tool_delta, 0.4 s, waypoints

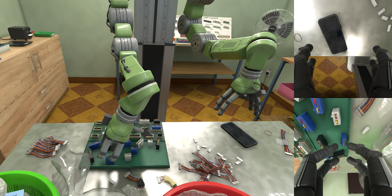R -110 420 365, -41 91 -2, 4 0 -100, 19, tips 18 -17 147, 18 17 147, -18 16 146, -18 -17 147. L 380 373 550, 0 100 0, -100 0 -5, 126, tips 18 74 147, 18 -74 147, -18 -74 147, -18 74 147. Base. Camera 490, 2 51 86, 100 -4 0

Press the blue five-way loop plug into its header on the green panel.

R504503519501500502501t500502500i500498500m500499500r500501500 L500500500 B500500500
